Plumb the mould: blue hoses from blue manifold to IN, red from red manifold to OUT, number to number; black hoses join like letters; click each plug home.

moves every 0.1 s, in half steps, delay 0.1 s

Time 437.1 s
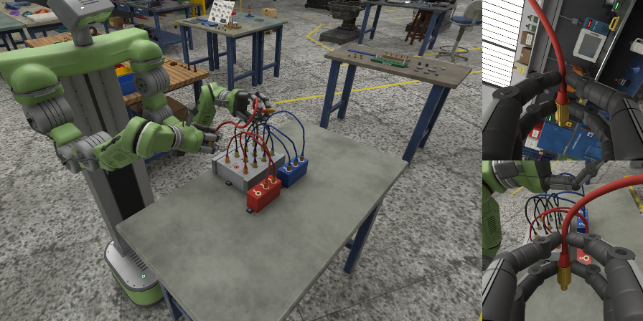C538 R477617425550547573578511439002t518493646i518511646m482515646r482489645e391625419 L515606446570490430486595473002t519509647i518491646m482487645r482513645e435677513

B512476512
B509480510
B507484508
B505489506
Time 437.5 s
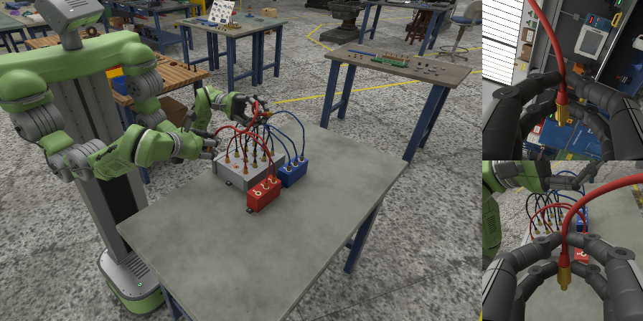C538 R477617418548547574580511442002t519493646i518511646m482515646r482489645e391625410 L514606441573490432487595473002t519509647i518492646m482487645r482513645e431677505

B503494503
hold
hold
hold
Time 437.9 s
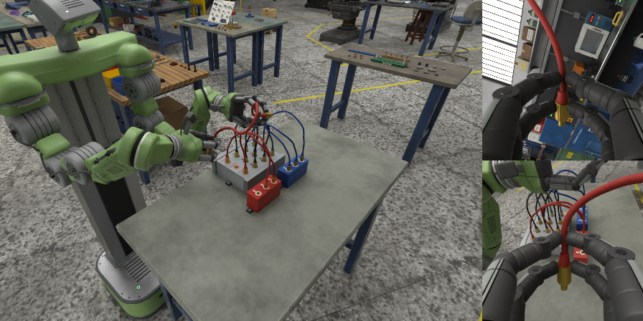C538 R477617416547547575581511443002t519493646i518511646m482515646r482489645e391625407 L514606440574490433488595473002t519509647i518492646m482487645r482513645e430677502

hold
Li500555442
hold
hold
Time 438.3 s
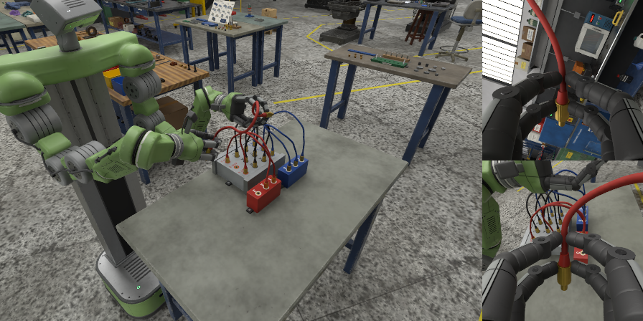C538 R477617417547547575581511442002t518493646i518511646m482515646r482489645e391625407 L514606441574490433488595472002t519509647i518492646m482487645r482513645e430677502

R504508506 L496502500498502498500
R513528515500500498500 L494510500492506495500
R523546524504502496500 L486524497484510495500
R528556526506502494500 L476538496474514492500
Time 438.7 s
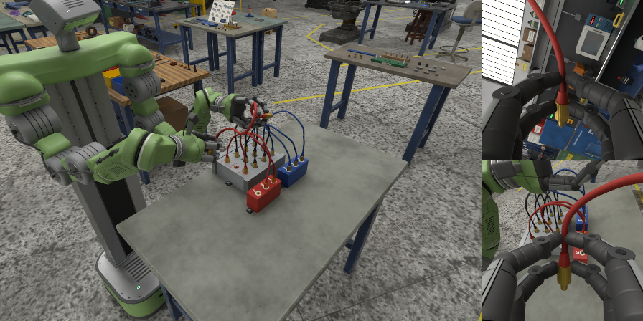C538 R479620418547547575581511442002t518493646i518511646m482515646r482489645e391627408 L514607440573488432488595471002t519510647i518492645m482487645r482513645e429678503

R526556524507504492500 L466546500466516494500
R525554524509504491500 L456542505458514495500
R521550521509504489500 L451534511454512497500
R519548519509504489500 L451530515450510501500
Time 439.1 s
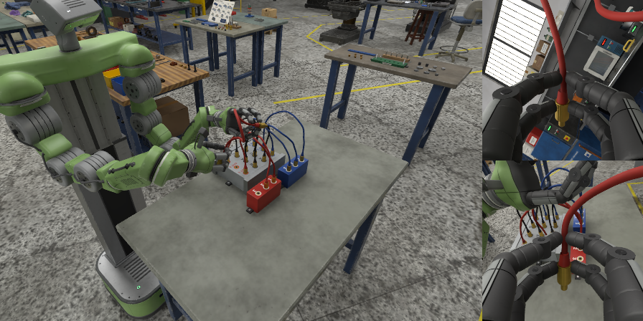C538 R485631423551540576580510441002t519493646i518511646m482515646r482489645e392637411 L508615440565470430488586451002t519510647i518492645m482487645r482513645e418688509

R519546519509504489500 L457530521447506507500
R521544519509504489500 L462532528445502510500
R519542517509506489500 L470536532447496515500
R519542517509506489500 L478544537449492517500i500555443
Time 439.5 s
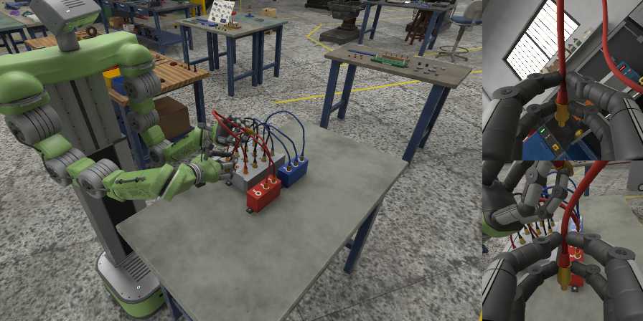C538 R490642428556530577579507440002t519493646i518511646m482515646r482489645e390649414 L498622446565447446482559421001t519510647i518492645m482487645r482513645e400694518

R517542519509506489500 L481554539451488521500
R517540519509508487500 L485568543452484525500
R517542517509510489500 L489578543458478527500
R517542517509510489500 L491584546462474530500
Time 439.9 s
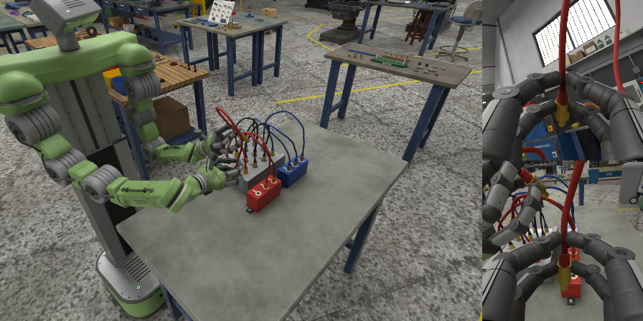C538 R495651431562520576577505436002t519493646i518511646m482515646r482489645e388657417 L496635455578444472484526405001t518510647i518492645m482487645r482513645e393693525

R519542519509510489500 L489588545468470532500
R519542519507510488500 L485590545472466534500
R519542519505512488500 L479586547478464535500
R517542519505512490500 L477578547482464533500
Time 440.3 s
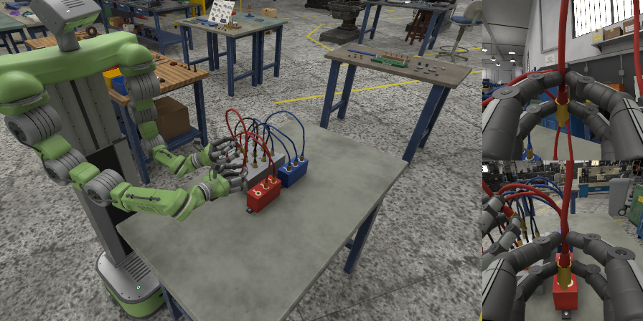C538 R499659435568512573573503432002t519493646i518511646m482515646r482489645e387662420 L494652464590458498499504400001t518510647i518492645m482487645r482513645e393693527

R517544521505514490500 L475564546486462531500
R519544521505514490500 L473554546488460531500
R523546524505514492500 L473544546490462531500
R525542524505514492500 L479538547492464530500
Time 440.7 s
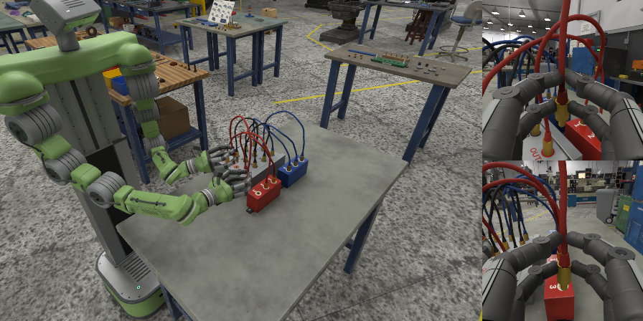C538 R504669439575504566566500425002t519493646i518511646m482515646r482489645e384670426 L488669477594483529529496404001t518510647i518492645m482487645r482513645e395693526

R526542526502510494500 L491534546496470524500
R530538528502508498500 L507534543497480518500
R536532530 L524530538497488510500
R540524533500502500500 L536524530
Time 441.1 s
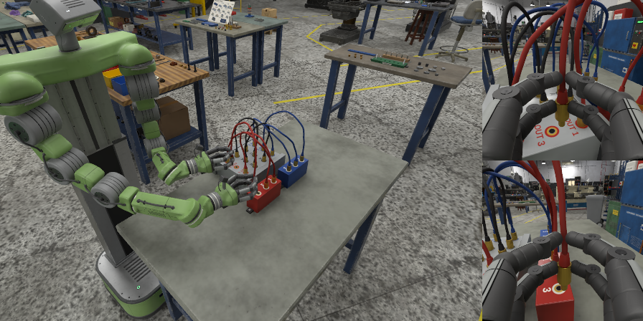C538 R511677445580500560560500420002t519493646i518511646m482515646r482489645e388671429 L488678487589499546546500411001t518510647i518492645m482487645r482513645e396692524

R530514524 L533516520
R513506513 L517506509500500500500
hold
hold
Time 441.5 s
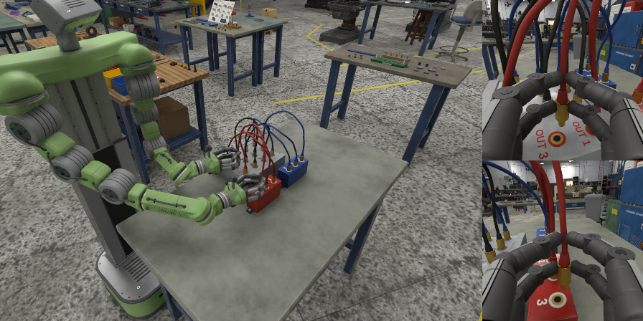C538 R516681449580500560560500420002t519493646i518511646m482515646r482489645e392669429 L494681490588500547547500412001t518510647i518492645m482487645r482513645e395693524

hold
R498498500
hold
L498498498
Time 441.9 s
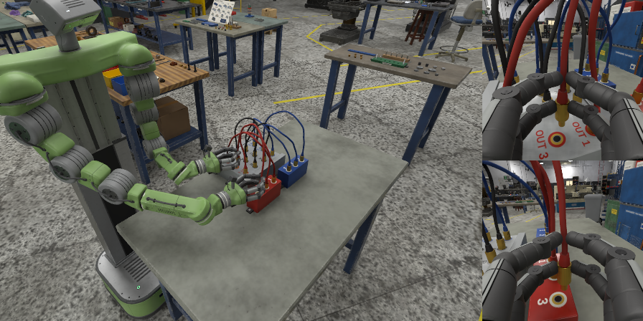C538 R516681449580500560560500420002t519493646i518511646m482515646r482489645e392669429 L493680490588500547547500412001t518510647i518492645m482487645r482513645e395693524

hold
hold
hold
R486504505498500496500 L490508503500500502500
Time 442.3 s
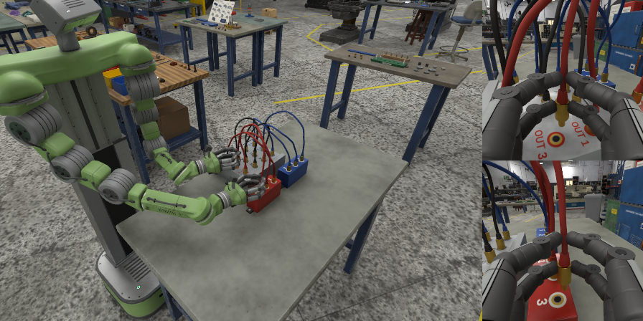C538 R516681449580500560560500420002t519493646i518511646m482515646r482489645e392669429 L494680490588500547547500412001t518510647i518493645m482487645r482513645e396693524

R477512509497500492500 L484518507500500504500
R481514509 L484520505
R492510503 L492514501
R496512500 L498514500
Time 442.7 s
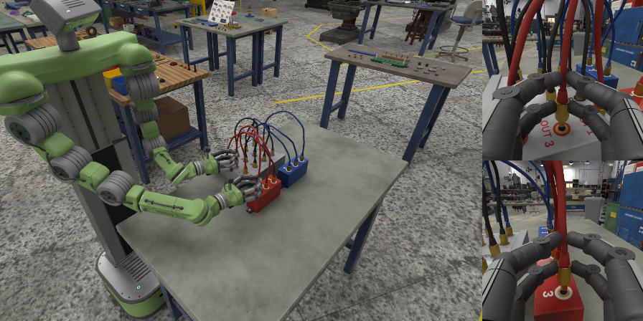C538 R513683450580498560560497420002t519493646i518511646m482515646r482489645e389672430 L491684491588502547547501412001t518510647i518493645m482487645r482513645e394693525

R498516500 L498516500
R498516500 L498516500i500554444
R498516500 L498516500
R496514500 L498514500
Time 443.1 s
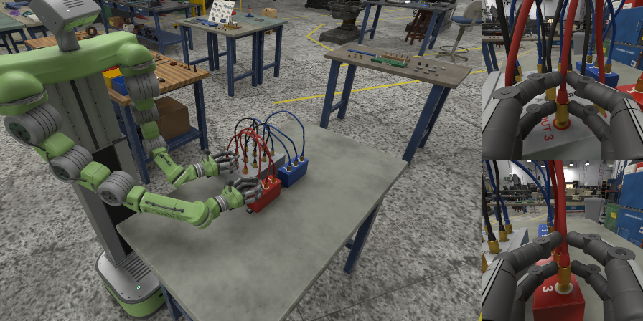C538 R513686450580498560560497420002t519493646i518511646m482515646r482489645e390672430 L491687491588501547547500412001t519510647i518493645m482487645r482513645e394693526

hold
hold
R498510500
R498512500 L500508502
